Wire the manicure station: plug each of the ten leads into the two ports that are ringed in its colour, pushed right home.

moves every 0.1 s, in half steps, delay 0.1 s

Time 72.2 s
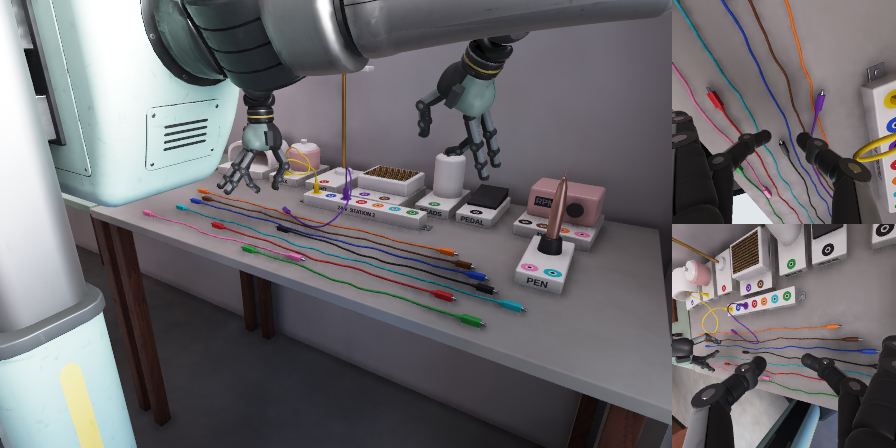C523 R547536437480583552574548452039t500471645i523603629m500528647r477602629e563481325 L459578492500600496590502545028t500524645i523400631m500478647r477403634e394474507

L497538500
L497522500
L497510500
L497504500
hold
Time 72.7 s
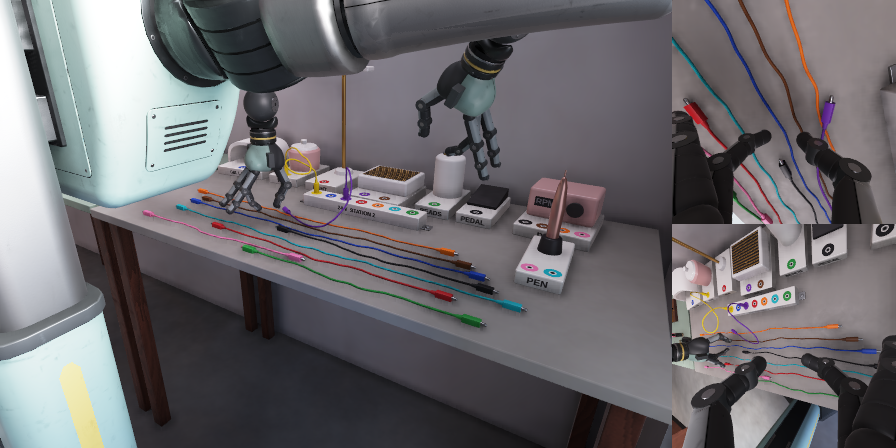C523 R547536437480583552574548452039t500471645i523603629m500528647r477602629e562482325 L459587492499600499591502542028t500524645i523400631m500478647r477404635e398478507

hold
hold
Lr500497498
Lt500506503m500494502
Lt500522505m500478504r500496497
Lt500540504m500461503r500495496
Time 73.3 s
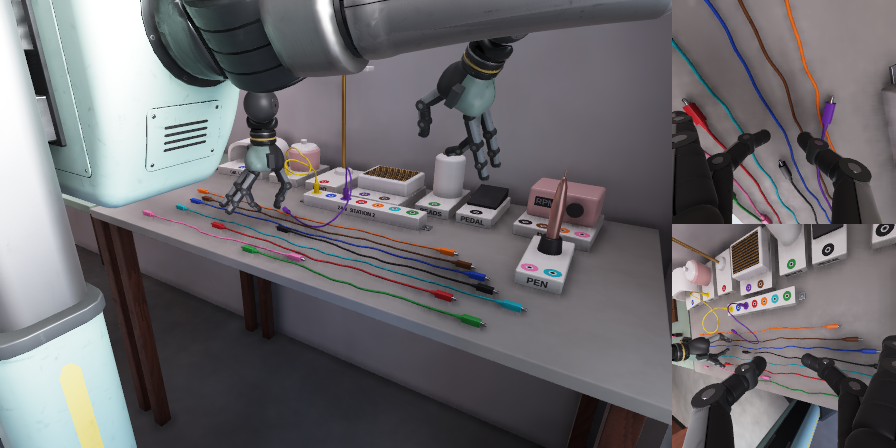C523 R547536437480583552574548452039t500471645i523603629m500528647r477602629e562482325 L459588492499600499591502542034t500526646i523400631m500475648r477402633e398478507

Lt500545498m500456498r500496496
Lm500468496r500497497
Lt500520495
Lm500494498
hold
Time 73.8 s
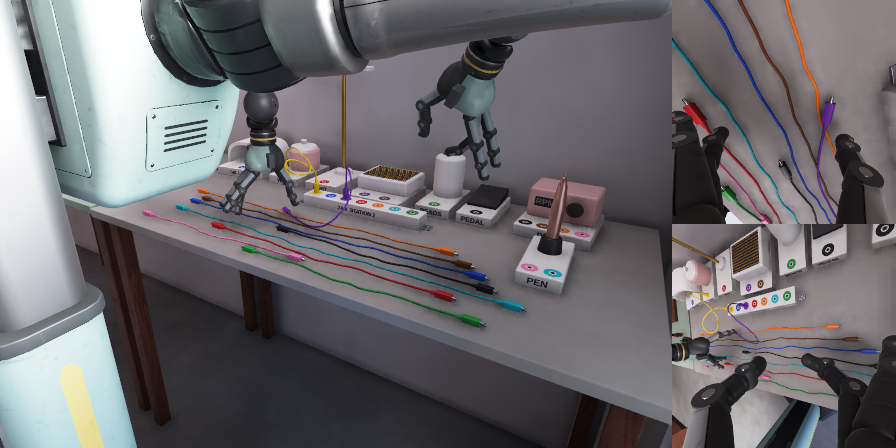C523 R547536437480583552574548452039t500471645i523603629m500528647r477602629e562482325 L459588492499600499591502542126t500573646i523399631m500427647r477398629e398478507

Lt500501499i500498498m500501499
Lt500497499m500504499
L500498500t500493500m500507500
Lt500491499m500509500
Lt500490499m500510500
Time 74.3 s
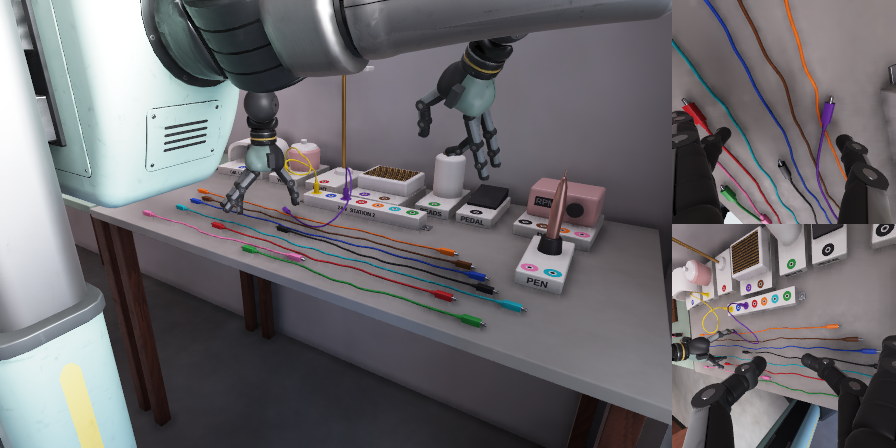C523 R547536437480583552574548452039t500471645i523603629m500528647r477602629e562482325 L459587492499600499591502542120t500570646i523400632m500432647r477398629e398478507

Lt500491500m500511500
Lt500493500m500511500
Lt500494500m500511500
Lt500494500m500511500
Lt500493499m500511496
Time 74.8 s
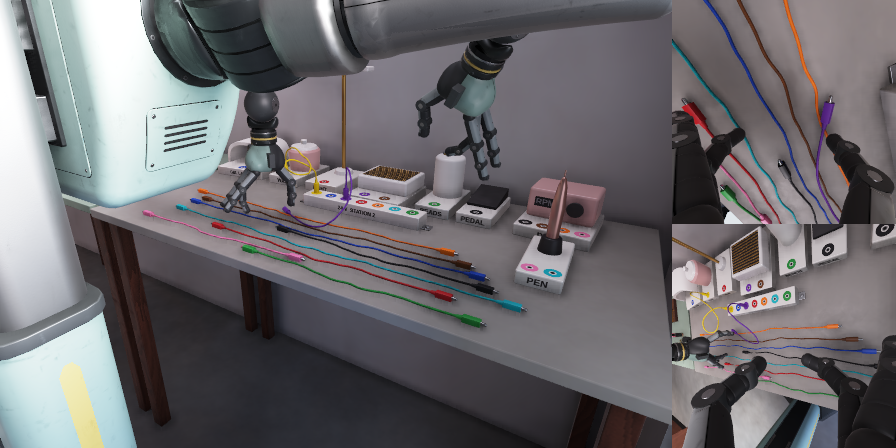C523 R547536437480583552574548452039t500471645i523603629m500528647r477602629e562482325 L459587492499600499591502542092t500558645i523400632m500449647r477398629e398478507

Lt500492500m500512492
Lt500492500m500511488
Lt500491498m500510487
Lt500491495m500510491
Lt500491492m500510496
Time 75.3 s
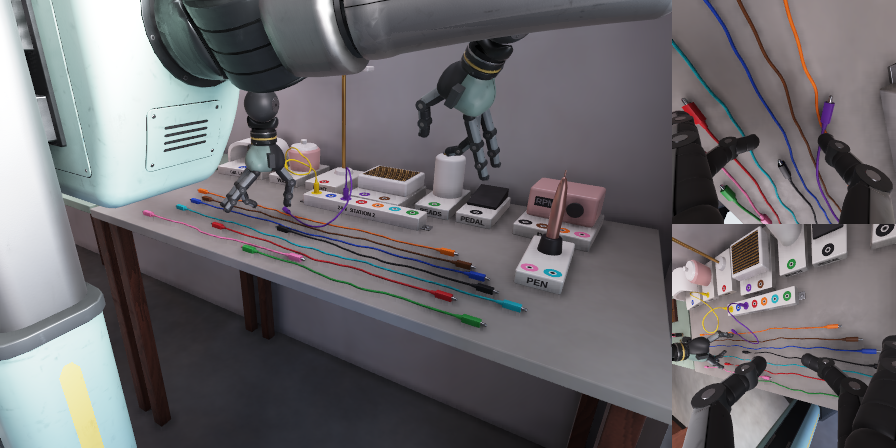C523 R547536437480583552574548452039t500471645i523603629m500528647r477602629e562482325 L459587492499600499591502542059t500546644i523400632m500469632r477398629e398478507

Lt500491489m500509499
Lt500490488m500505500
Lt500490491m500503500
Lt500491495
Lt500493498m500501500
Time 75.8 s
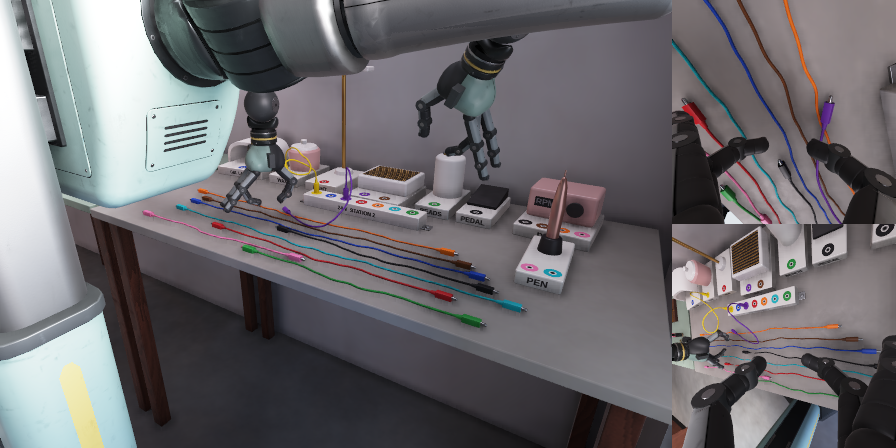C523 R547536437480583552574548452039t500471645i523603629m500528647r477602629e562482325 L459587492499600499591502542036t500530629i523400632m500477631r477398629e398478507

Lt500494500
Lt500495501i500496496
hold
L498500501t500498500
L500500503i500497498
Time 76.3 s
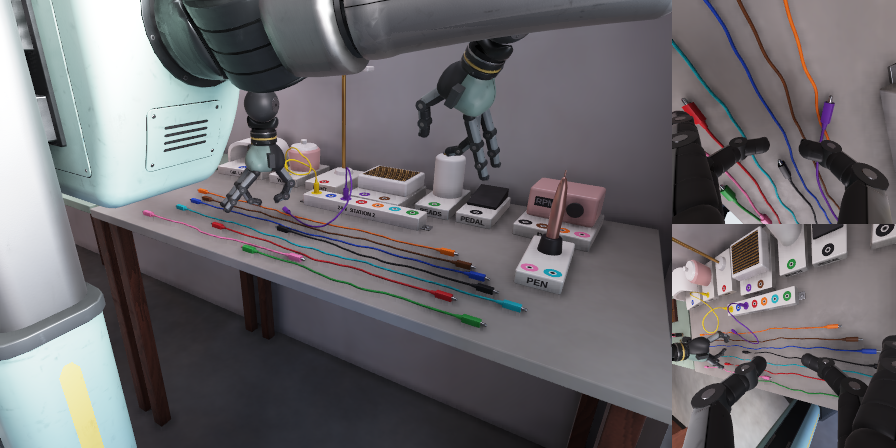C523 R547536437480583552574548452039t500471645i523603629m500528647r477602629e562482325 L459588493499600499591502542029t500524629i523400631m500478631r477398629e398478507

L501498504
L503498508
L504498509
L503498508
L506498508
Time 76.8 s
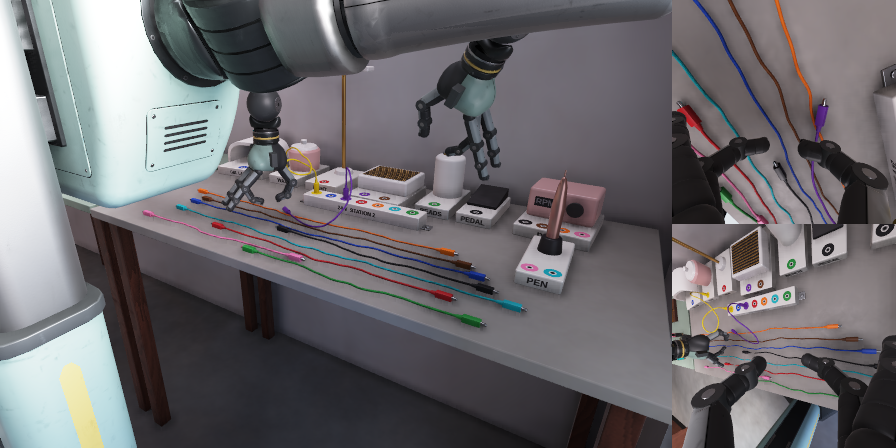C523 R547536437480583552574548452039t500471645i523603629m500528647r477602629e562482325 L461587495499600499591502542028t500523629i523398629m500478631r477398629e399478507

L507498510
L505500511
L505498511
L506498513
L506498513
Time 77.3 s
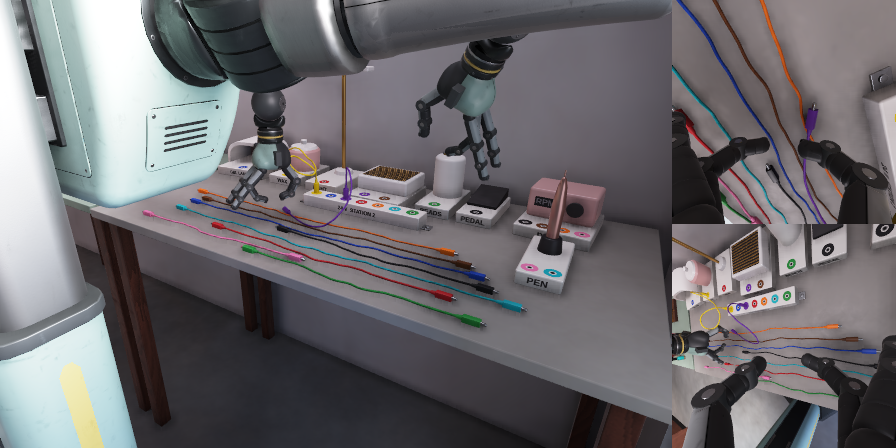C523 R547536437480583552574548452039t500471645i523603629m500528647r477602629e562482325 L463587497499600499591502542028t500523629i523398629m500478631r477398629e400478507

L505498511
L508498511
L508498511
L506498513
L505498511
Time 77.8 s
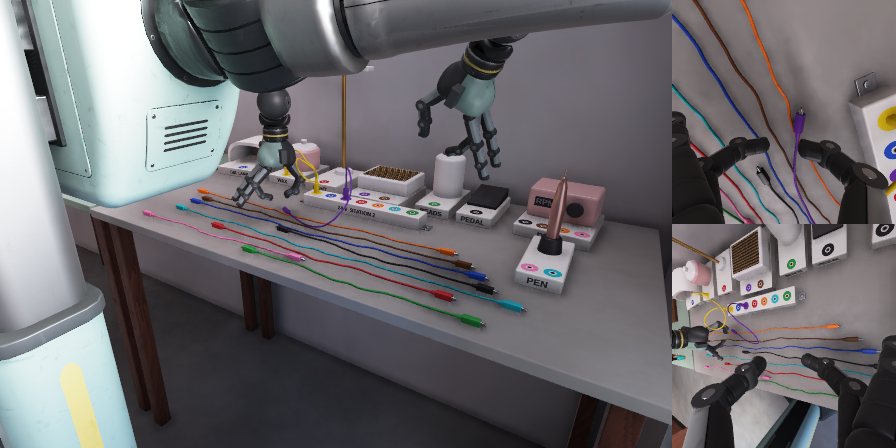C523 R547536437480583552574548452039t500471645i523603629m500528647r477602629e562482325 L465587501499600499591502542028t500523629i523398629m500478631r477398629e403478507

L505500511
L504500509
L503498508
L505498507
L505498507
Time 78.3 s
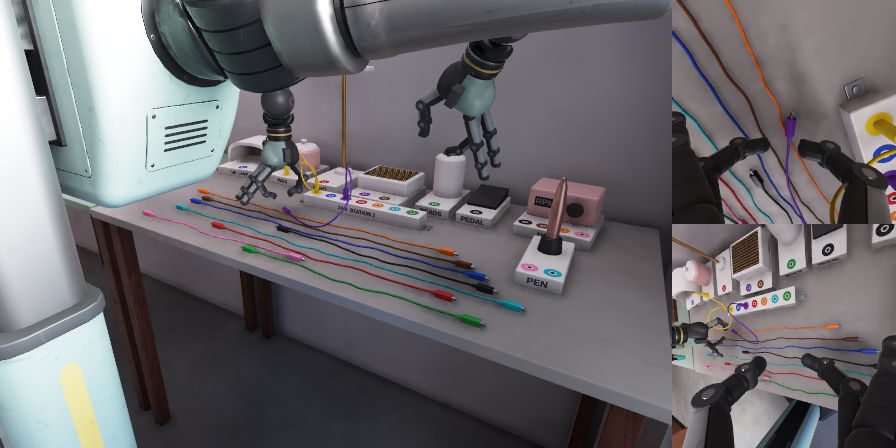C523 R547536437480583552574548452039t500471645i523603629m500528647r477602629e562482325 L467587504499600499591502542028t500523629i523397629m500478631r477398629e404479506

L502498506
L502498506
hold
L498500501
hold
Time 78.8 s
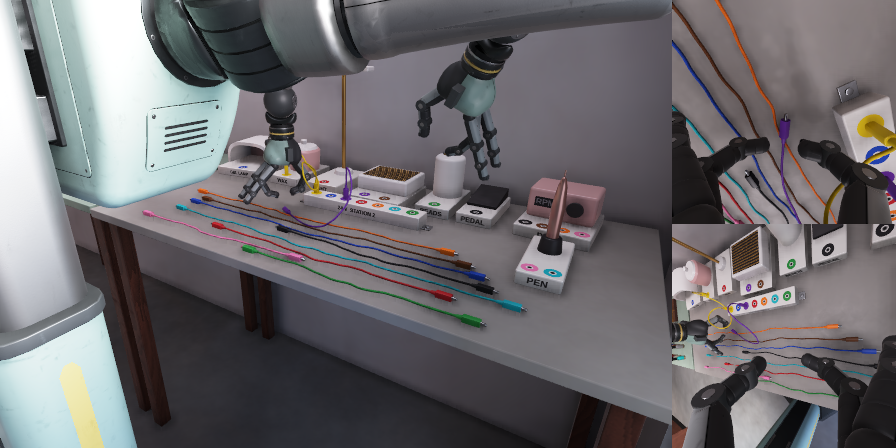C523 R547536437480583552574548452039t500471645i523603629m500528647r477602629e562482325 L468587505499600499591502542028t500523629i523398629m500478631r477398629e405479506

hold
hold
L494510499t500498500m500503500
L492522499t500496500m500505500
L494526499m500505500
L498526501t500496500
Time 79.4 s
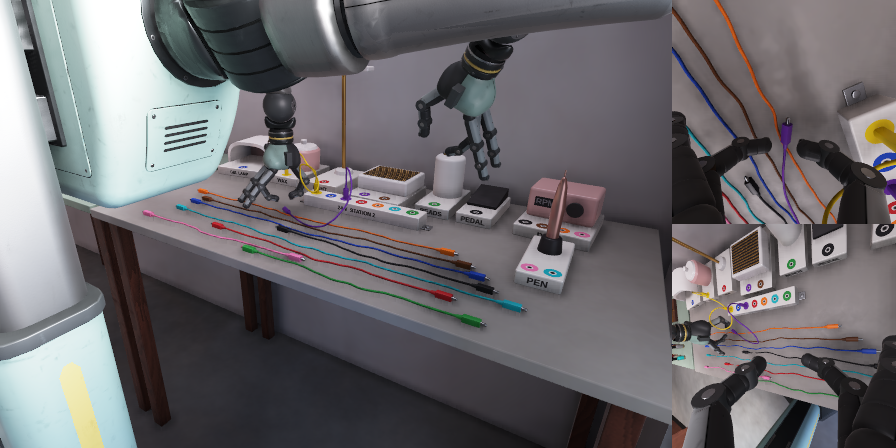C523 R547536437480583552574548452039t500471645i523603629m500528647r477602629e562482325 L468591505499600499591502542022t500521629i523397629m500481631r477398629e405481506

L501526502t500499499i500501501m500504498r500501501
L501526502t500494496i500505504m500512494r500505504
L498518501t500499500i500499500m500501500r500499500
L498512501t500498499i500499500m500503499r500499500
L505506504t500501502i500497498m500494503r500497498
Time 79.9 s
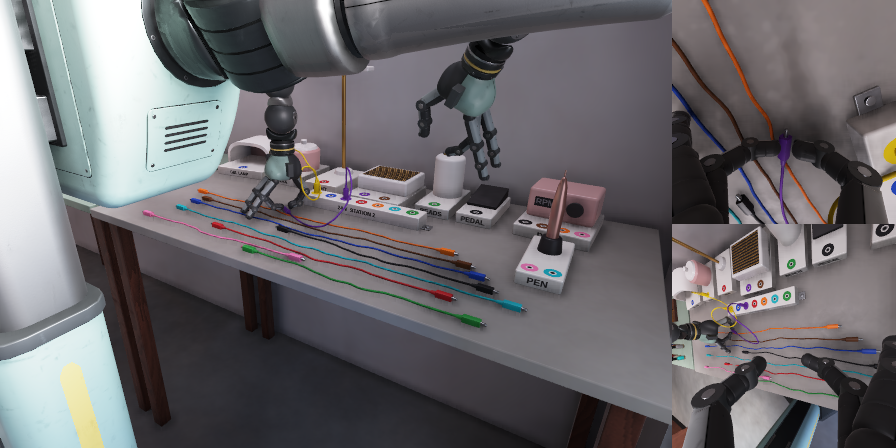C523 R547536437480583552574548452039t500471645i523603629m500528647r477602629e562482325 L468597506499600499591502542012t500517628i523399631m500488628r477399631e407485506

L512502504
L508500501t500501501
L501500502
L494502499
L492506499
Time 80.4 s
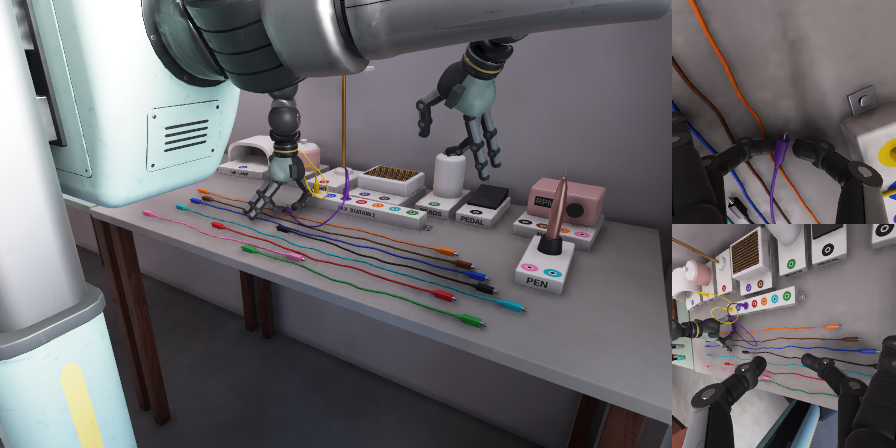C523 R547536437480583552574548452039t500471645i523603629m500528647r477602629e562482325 L470598506499600499591502542017t500518629i523397629m500484630r477397629e408486506

L493506497
L494506499m500498502
hold
Lm500497503
Lm500497504
Lm500496504
Lt500498500m500498503
Lt500495500m500502502
Lt500495500m500503502
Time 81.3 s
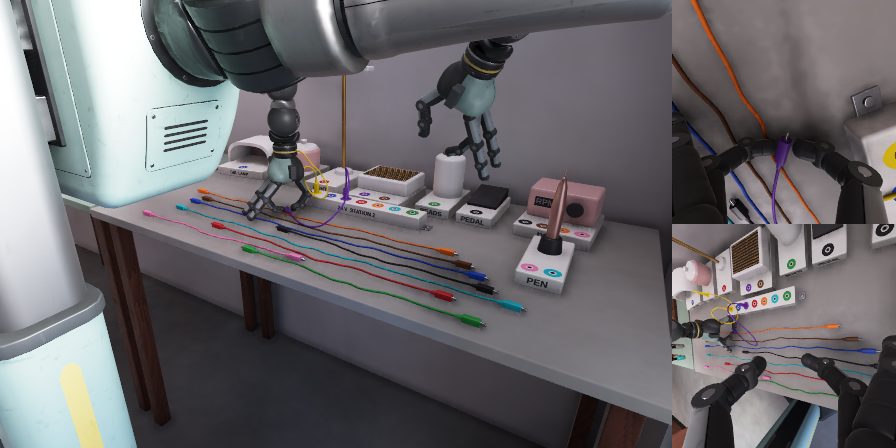C523 R547536437480583552574548452039t500471645i523603629m500528647r477602629e563481325 L469598506498600499591502542013t500517629i523397629m500486629r477397629e408486506

L497506500t500495500m500503502
Lt500500499m500499501
Lt500498498i500502502m500503499r500502502
Lt500498498i500506505m500504499r500506505
Li500507506r500507506
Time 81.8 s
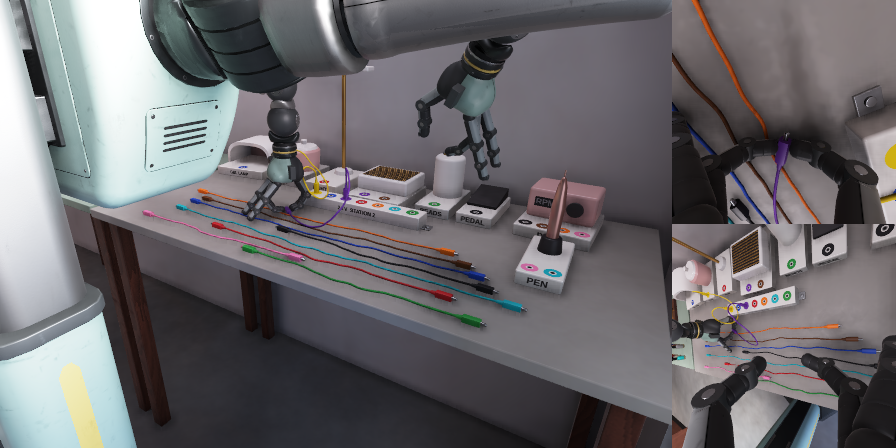C523 R547536437480583552574548452039t500471645i523603629m500528647r477602629e563481325 L469598506498600499591502542010t500514628i523397629m500487628r477398630e408486506

Lr500507505
Lr500506505
Lr500506505
Li500506505r500506505
L498500501
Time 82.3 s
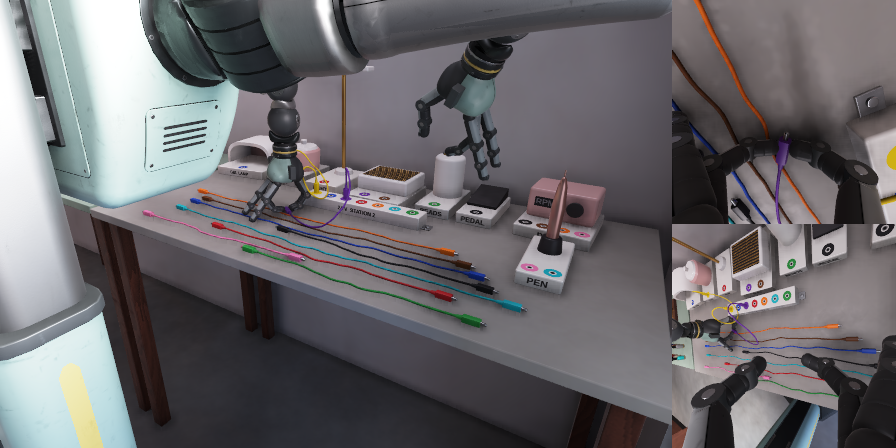C523 R547536437480583552574548452039t500471645i523603629m500528647r477602629e563481325 L469598506497600498591503542009t500514628i523399630m500487628r477404635e409486506

L498496501i500506505
L500490500i500506505e497490500
Re501492504 L500482500t500497499i500506505e496484498
L494472495i500506505m500504499
L489462488i500505503
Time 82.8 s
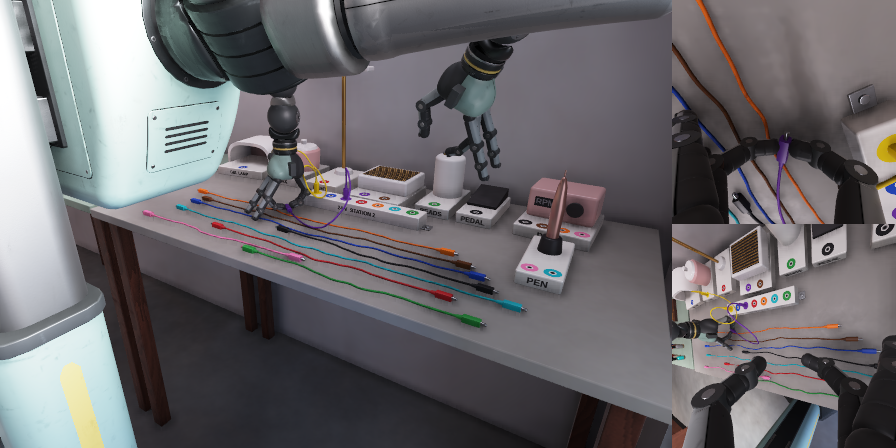C523 R547536437480583552574548452039t500471645i523603629m500528647r477602629e562481325 L469596506498600499591502542008t500514628i523405636m500488629r477409639e408484506

L483454480i500503502
L480442472t500497499i500502501
L482436471i500504503
L485432472
L488436476
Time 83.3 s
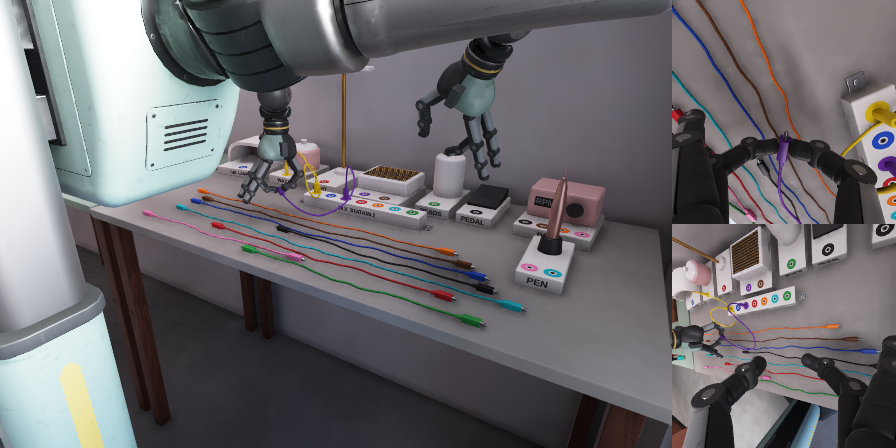C523 R547536437480583552574548452039t500471645i523603629m500528647r477602629e562481325 L465579499499600499591501542008t500513629i523411640m500488630r477410639e401474506

L493444483i500499499
L496464491i500497498
hold
Li500500499
Li500499500
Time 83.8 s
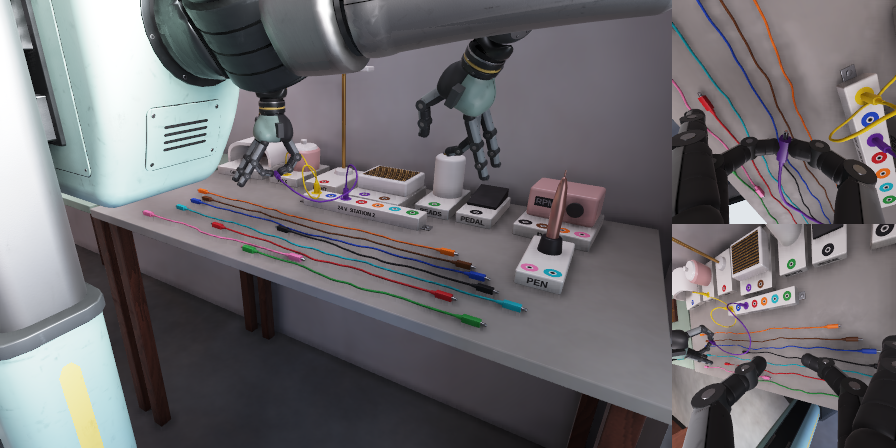C523 R547536437480583552574548452039t500471645i523603629m500528647r477602629e562481325 L465572497499600499591501542008t500513629i523409639m500488630r477410639e399470506

Li500501500
Li500504502
hold
R496498508499498498500 L503492500498502497500i500505503
R496496525501496494500 L508480501495502489500i500504502
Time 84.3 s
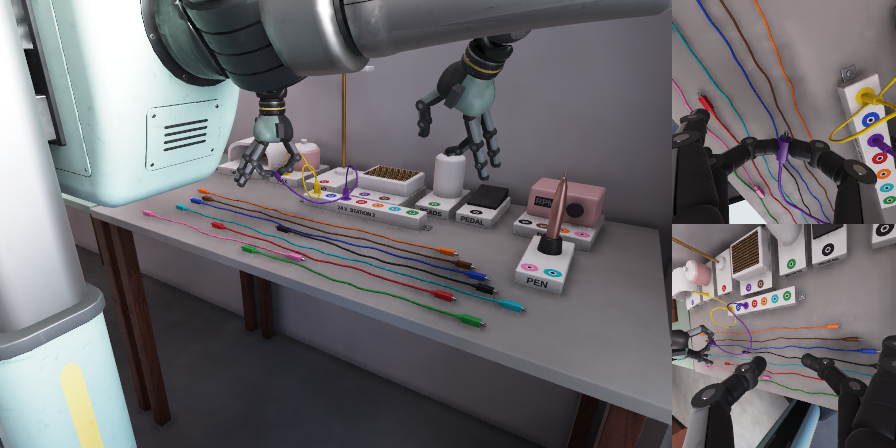C523 R547536437480583552574548452039t500471645i523603629m500528647r477602629e562481325 L465572497499600499591502542008t500513629i523414641m500488630r477410639e399470506

R493494546503492490500 L517464503489504481500e461490503
R492490565505490489500 L527450503483504473500
R493488583505488487500 L539436504480504468500
R492486603504486485500 L557426504479506466500
R490488615505486487500 L571430504481506467500
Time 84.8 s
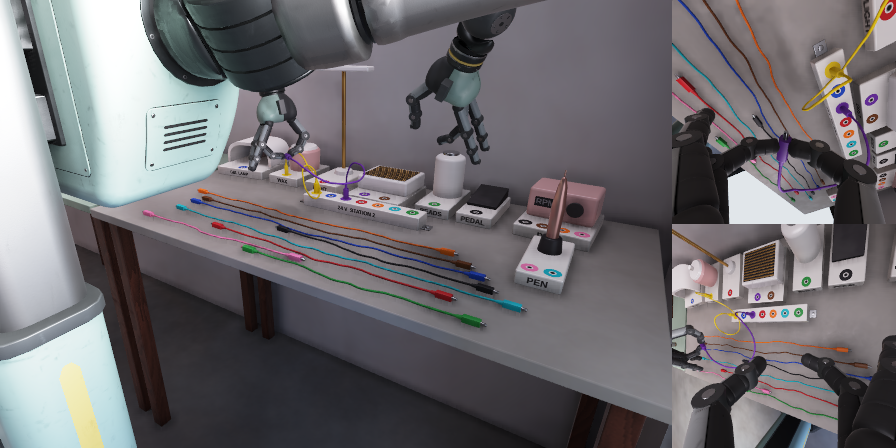C523 R546534454483583552582541461039t500471645i523603629m500528647r477602629e565473339 L474559497521597485591487540008t500513629i523418643m500488630r477410639e388468506

R487490617507488485500 L582442506481504467500
R484494609507488485500e489470610 L594458505480504465500
R480500587505490489500e485476591 L598480504480504465500
R479506561504494492500 L600494503482504464500
R479510539503496493500 L603498501482504464500
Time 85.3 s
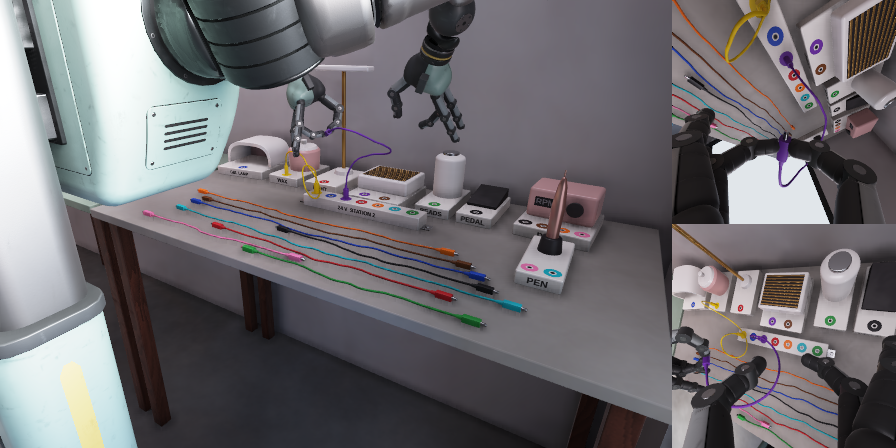C523 R541534484487583554590533472039t500471645i523603629m500528647r477602629e563464371 L502548499551579466584464540008t500513629i523418643m500488630r477410639e391477508

R482510523502498496500 L605502500482504464500
R487506509 L606506499482502464500
R492504503 L595508492484502467500
L577508480487502470500
L554508477489500478500
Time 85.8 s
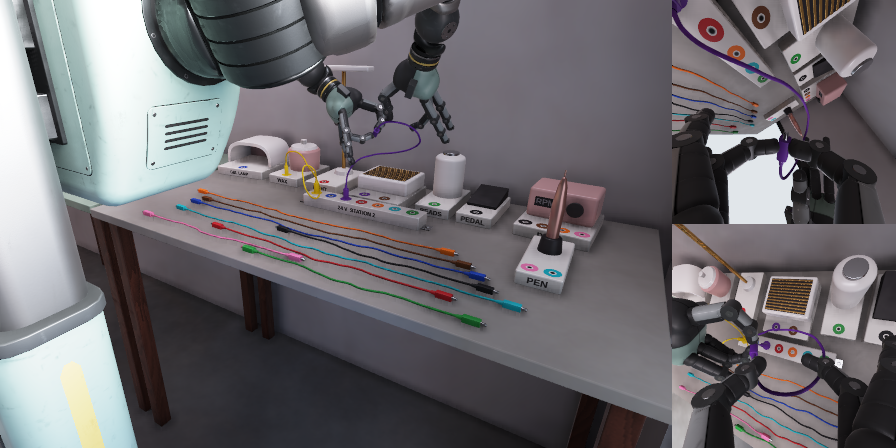C523 R539536488487583554591531473039t500471645i523603629m500528647r477602629e563464375 L529549498569555453572447544008t500513629i523418643m500488630r477410639e405493507

L537506476492500486500
L525502483496500491500
L514502488
L505500494
L500498497
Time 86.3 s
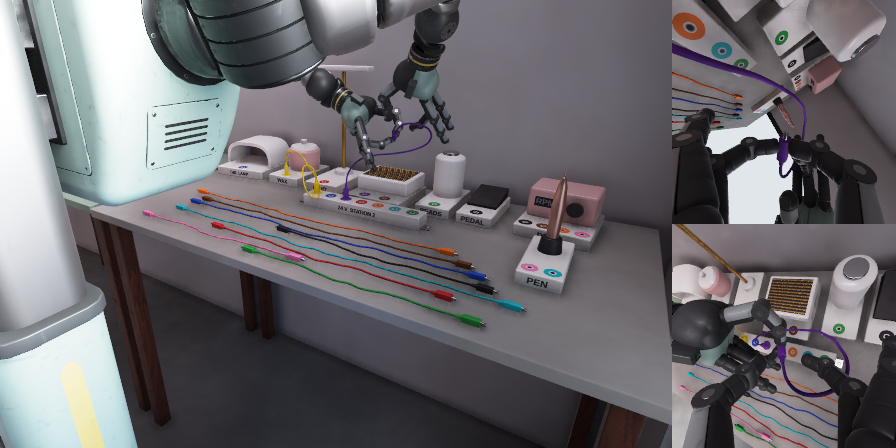C523 R539536488487583555591531474039t500471645i523603629m500528647r477602629e563464375 L536550494573548451568443546008t500513629i523418643m500488630r477410639e409498506

hold
hold
R497506502500498500500t500502500m500498500
R495514506t500505500m500495500
R491518509501498502500m500495500
R491518509t500505500m500495500
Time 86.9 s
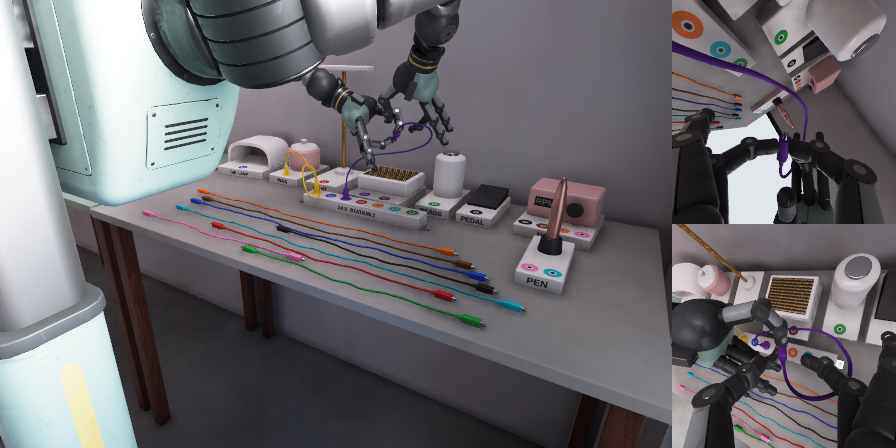C523 R538537489487583554591531474036t500472645i523603629m500526647r477602629e563465376 L536550494573548452568443547008t500513629i523418643m500488630r477410639e409498506

R493520507t500505500m500495500
R493520507t500505500m500495500
R493516505t500505500m500495500
R494508502t500505500m500495500
Rt500505500m500495500
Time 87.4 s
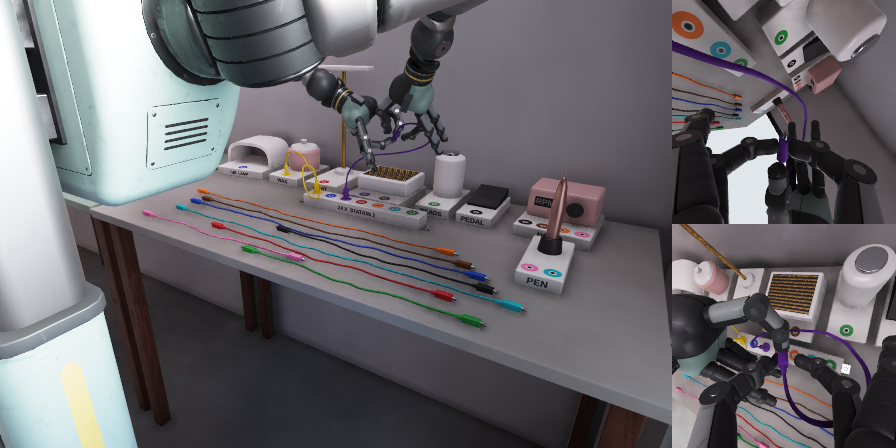C523 R537543491486583555591532475021t500480645i523603629m500518647r477602629e563468379 L536550494573548452568443547008t500513629i523418643m500488630r477410639e409498506

Rt500505500m500495500
Rt500505500m500495500
Rt500505500m500495500
Rt500505500m500494500
Rt500507497i500499501m500487494
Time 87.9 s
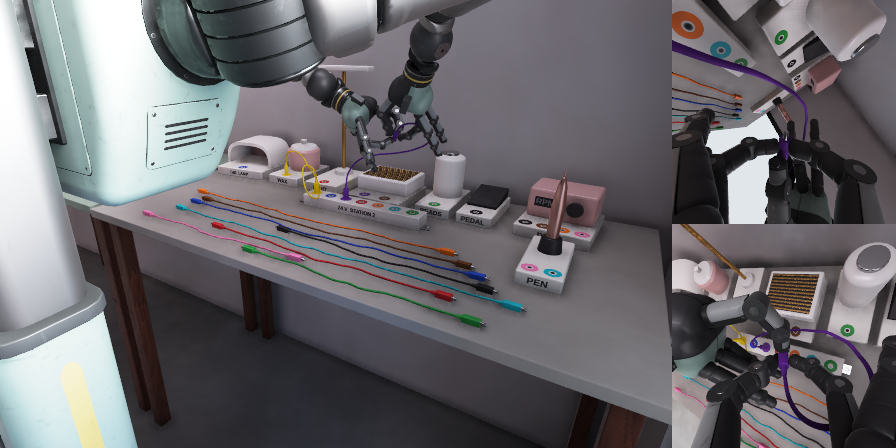C523 R537543491486582555591532475010t500485645i523603629m500513647r477602629e563468379 L536550494573548452568443547008t500513629i523418643m500488630r477410639e409498506

Rt500523487i500495504m500465477r500497502
Rt500535475i500494505m500450455r500494505
Rt500538471i500494505m500449450r500494505
Rt500538472i500494505m500448450r500494505
Rt500537474i500494505r500494505
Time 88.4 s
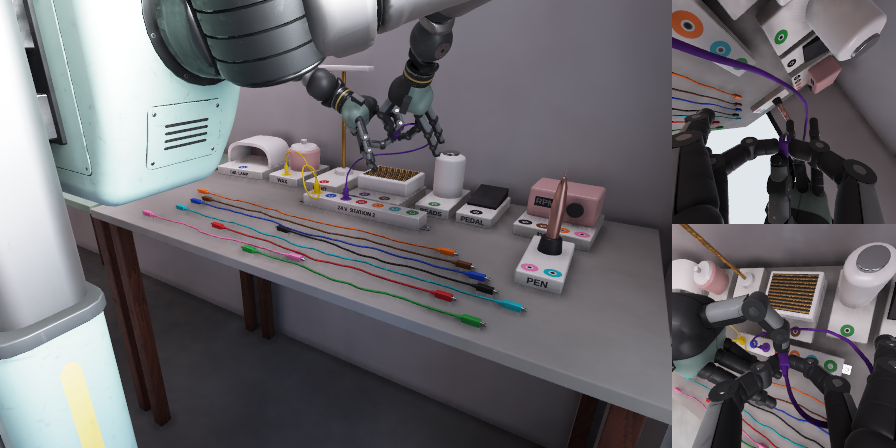C523 R537543491486582555591532475004t500489643i523597634m500511646r477597634e563468379 L536550494573548451568443547008t500513629i523418643m500488630r477410639e409498506

Rt500536474i500493505r500493505
Ri500493504r500493505
Lt500499500m500501500
Ri500495503r500496502 Lt500501500m500499500
Ri500493504r500498501
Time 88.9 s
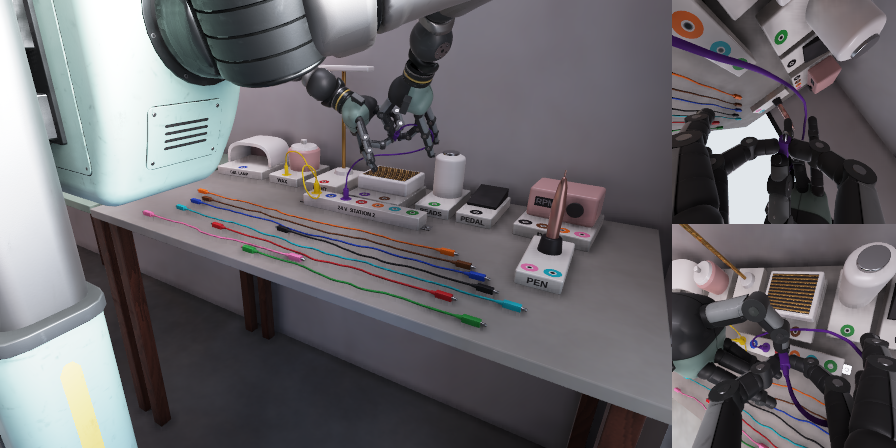C523 R537544491486583555591532475004t500489643i523587640m500511646r477588640e563468379 L536550494573548452568443547008t500513629i523418643m500488630r477410639e409498506

Lt500501500m500499500
Rr500496502 Lt500501500m500499500
Lt500503500m500497500
Lt500508500i500494497m500494500r500497497
Ri500498501m500447449r500497501 Lt500512500i500488493m500491500r500494496
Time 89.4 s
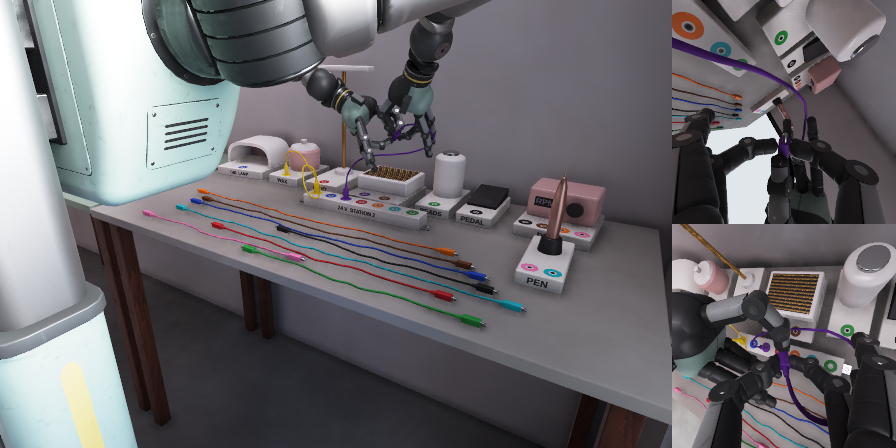C523 R537543491486582555591532475004t500489643i523581644m500511646r477584643e563468379 L536550494573548452568443547012t500515629i523418643m500486630r477410639e409498506

Lt500513501i500485490m500489500r500492493
Rr500497501 Lt500509500i500487491m500491500r500492494
Rr500496501 Li500491493
hold
Li500498498r500496496
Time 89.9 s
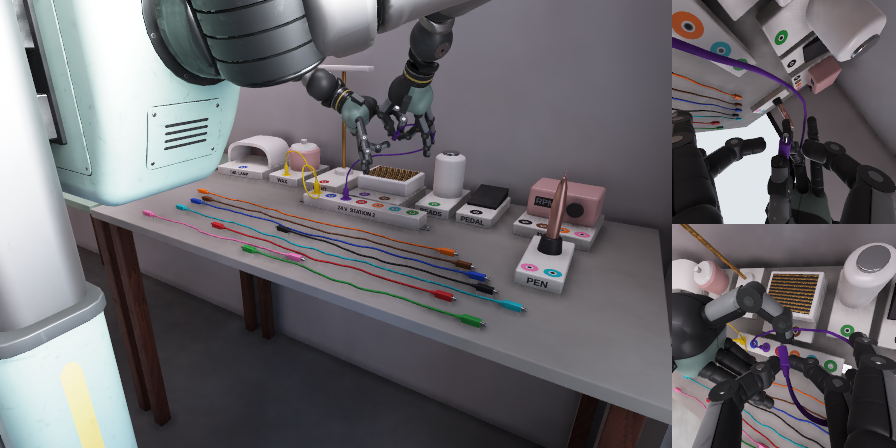C523 R537543491486582555591532475004t500489643i523579645m500511646r477579644e563468379 L536550494573548452568443547037t500528629i523400631m500473630r477404635e409498506

Li500497497r500496496
hold
Lr500493494
hold
Lr500496496
R502496496 L488492504r500498498
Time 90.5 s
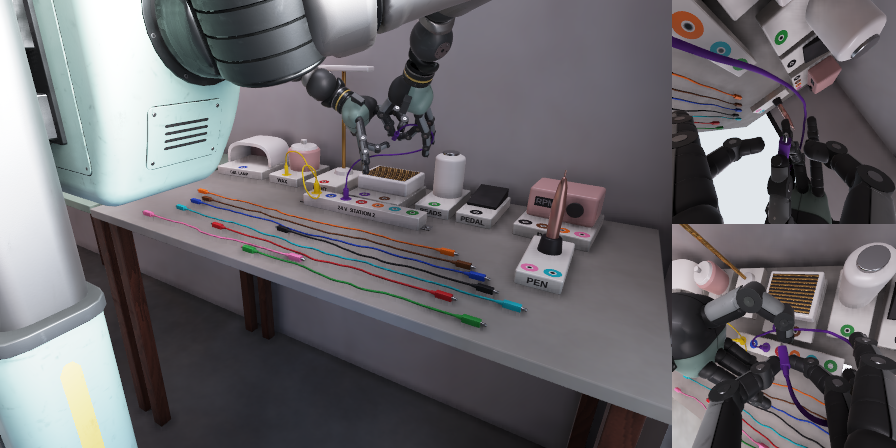C523 R537543491486582555591532475004t500489643i523579645m500511646r477577645e563468379 L536550494573548452568443547040t500530629i523400631m500473630r477399631e409498506

R506492491500502500500 L478486511
R509492491497514507500 L470474523
R507494500494528516500 L466462531
R499508516490546527500 L472450544
R485520530485560535500 L478442549
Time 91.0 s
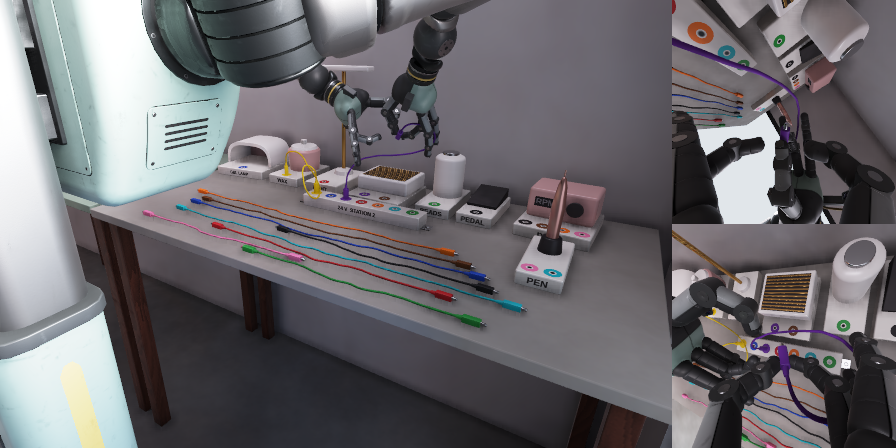C523 R539542491487583554584539461004t500489643i523579645m500511646r477577645e563469379 L530544499573548452568443547040t500530629i523400631m500472630r477397629e403494508

R478528538485568538500 L461440542507502500500
R475528537486570536500 L432446528517504500500
R472526534485570535500e480520558 L405464515529506499500e418450509
R472524534485570535500e476520560 L390484506538508498500e403450502
R474524536487572534500e475526559 L383500504539510500500
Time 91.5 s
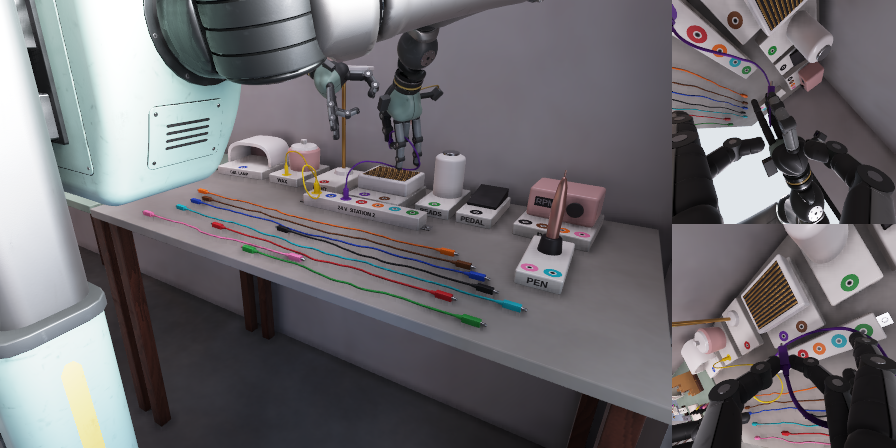C523 R533550500490586550528550418004t500489643i523579645m500511646r477577645e558475394 L514532508572555457569436535040t500530629i523400631m500472630r477397629e385481509

R476528536490574534500e474532557 L384506505540512501500
R478530535490572534500 L387508506541514503500
R478528535490572534500 L387508503539514504500
R477528533490574531500 L386508502538514505500
R479532532490574531500 L385508503539516507500
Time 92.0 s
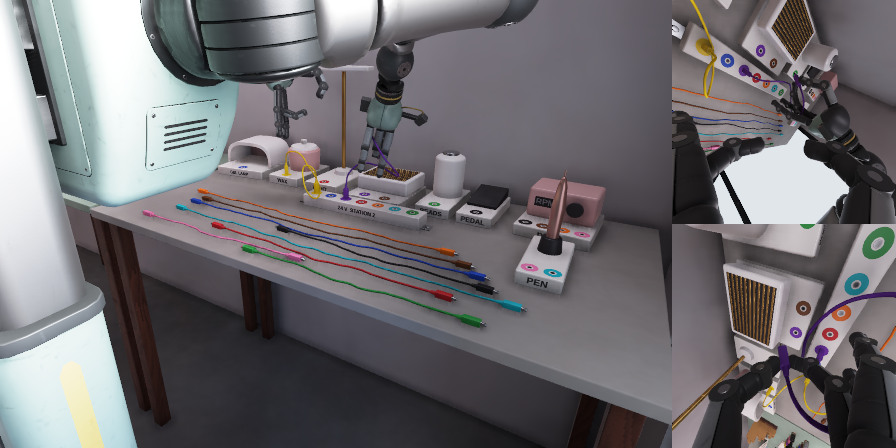C523 R528558509494589546462540417004t500489643i523579645m500511646r477577645e553482405 L486533510568567471571430505040t500530629i523400631m500472630r477397629e363475505

R481534528492572530500 L387506503539516507500
R484538526492574530500 L387506503539516507500
R486540522493574529500 L387508503537516508500
R487542516494572526500 L390506504536516509500
R492540510494566523500 L403506502531514510500
